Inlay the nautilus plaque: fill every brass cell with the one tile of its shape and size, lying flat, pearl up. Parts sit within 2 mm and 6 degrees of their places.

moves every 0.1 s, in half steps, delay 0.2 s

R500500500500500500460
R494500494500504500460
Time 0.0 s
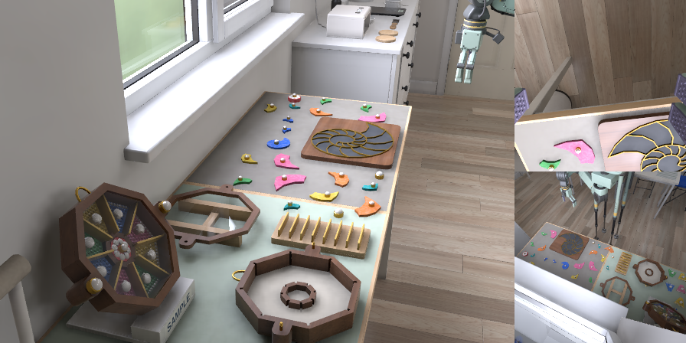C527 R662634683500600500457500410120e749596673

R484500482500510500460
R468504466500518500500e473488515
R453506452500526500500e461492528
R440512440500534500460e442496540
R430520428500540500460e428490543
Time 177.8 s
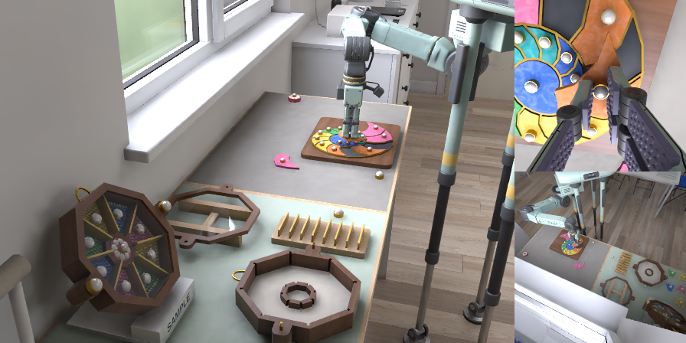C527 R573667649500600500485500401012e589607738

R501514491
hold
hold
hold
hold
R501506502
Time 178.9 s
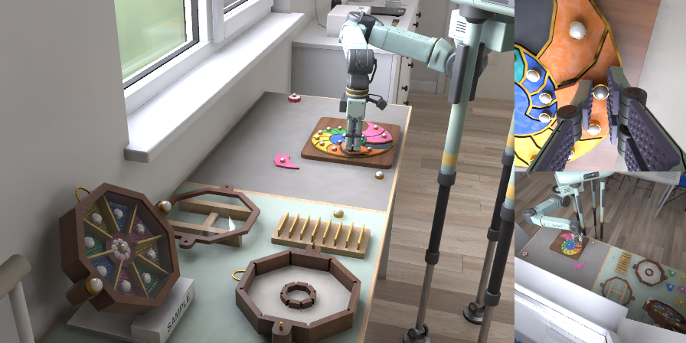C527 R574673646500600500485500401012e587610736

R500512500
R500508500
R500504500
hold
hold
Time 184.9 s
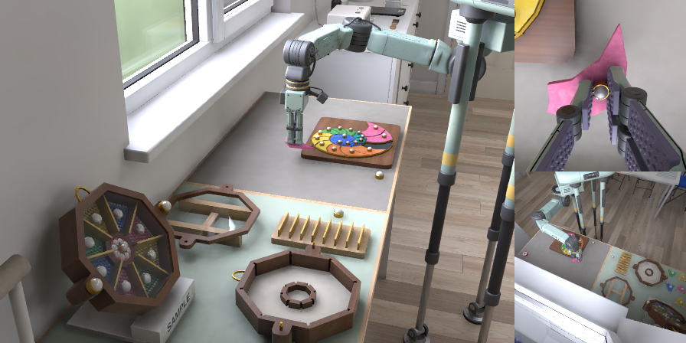C527 R541663643499600499491499400013e583609724

R623500534501434497500e521514565
R620500532501432497500e521516556
R620502532501432497500
R623508534501432496500
R616512532501436496500
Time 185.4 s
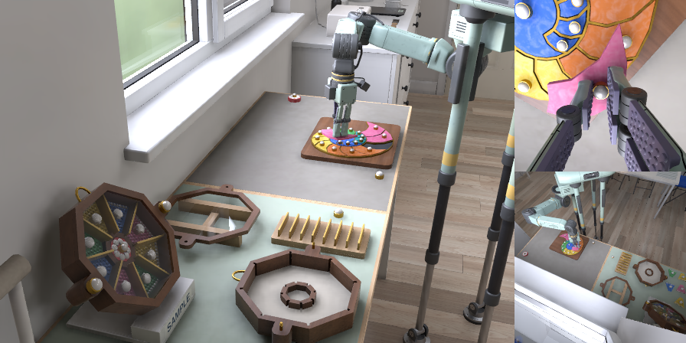C527 R570663651499600500546500411013e589610741

R599520526501444497500
R581524522501456497500
R555526514499470498500
R530524507499484498500
R514516504499492498500
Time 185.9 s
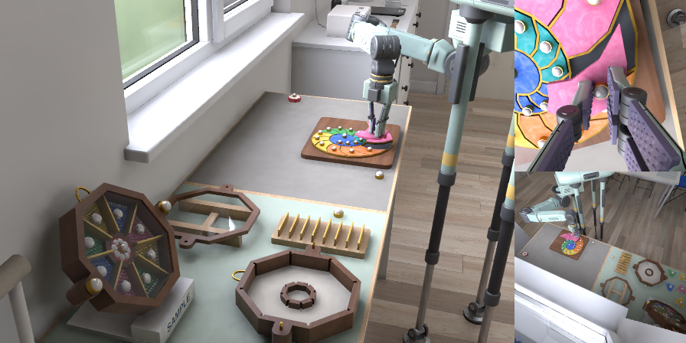C527 R596667658499600500582500443013e593615749

R504506501
hold
hold
R500506500
R500514500
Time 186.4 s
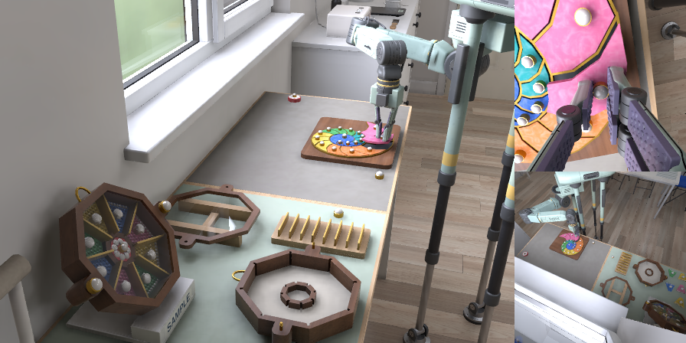C527 R598670659500600500585500448013e593617749

R499518498
R499516498
R500514500
R500512500
R500510500
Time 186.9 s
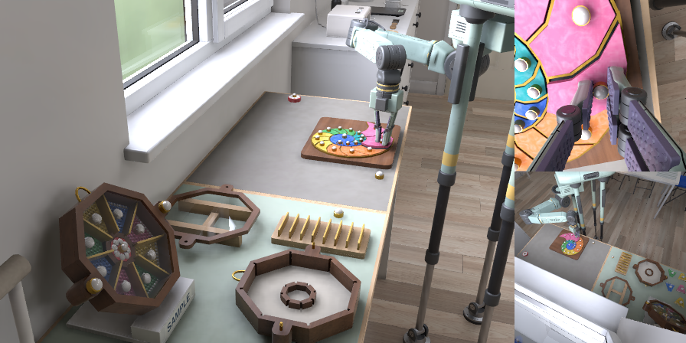C527 R598674659500600500585500448013e593619749

R500508500
hold
R500502500
hold
hold
R500502500500500500510
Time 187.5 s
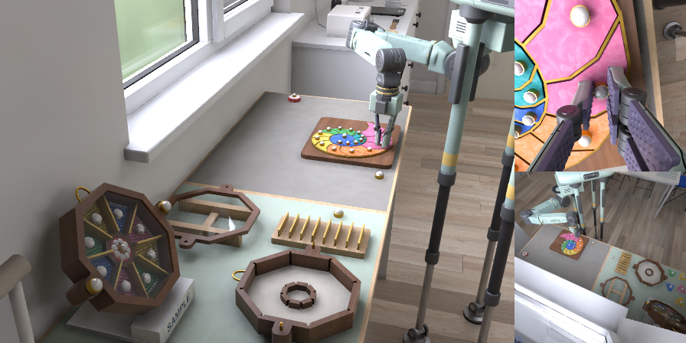C527 R598676659500600500585500448013e592619749

R500502500500500500507
hold
hold
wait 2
R500488500
R501474502500500500540
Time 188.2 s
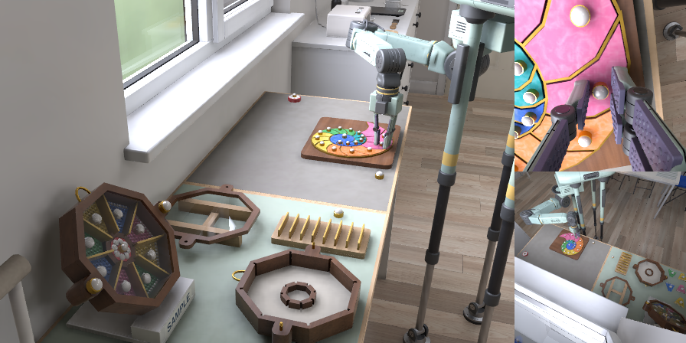C527 R598676659500600500585500448020e592619749

R505456503500500500540
R510442505500500500540
R513428506500500500540
R511422507500500500538
R511424507
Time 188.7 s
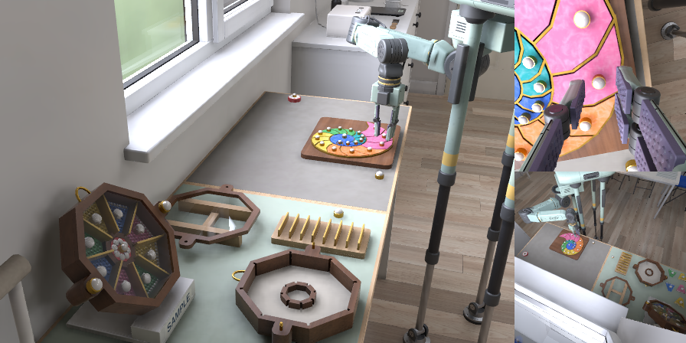C527 R600663660500600499585500448041e594613750

R511438507
R511456507
R508474506
R503488503502500499500
hold
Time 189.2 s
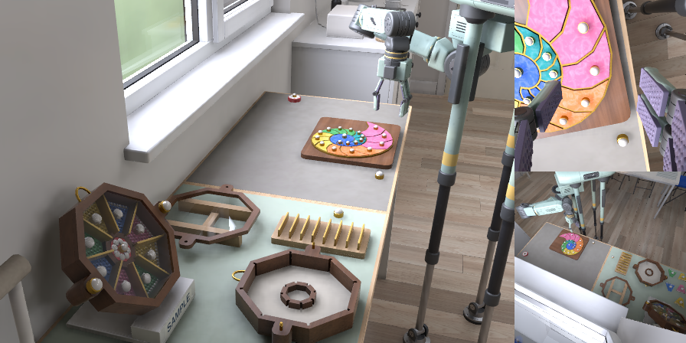C527 R603649662500600499585500448070e596606750

R500500500
hold
hold
hold
hold
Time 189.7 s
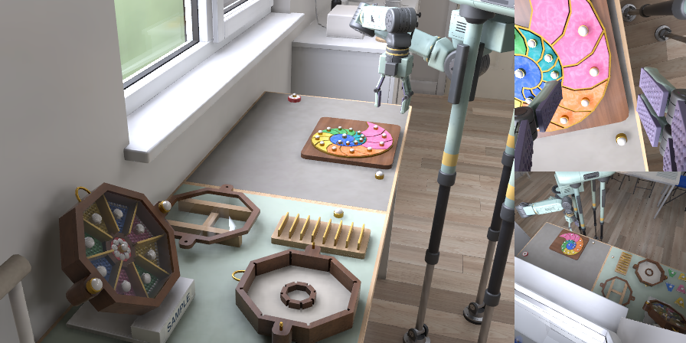C527 R603648662500600500585500448070e596606750

hold
hold
hold
hold
hold
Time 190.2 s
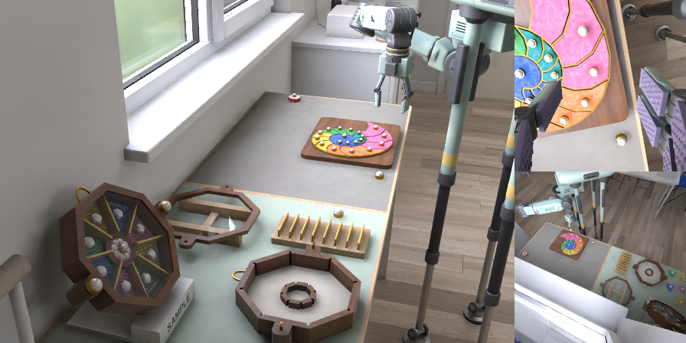C527 R603648662500600500585500448070e596606750

done
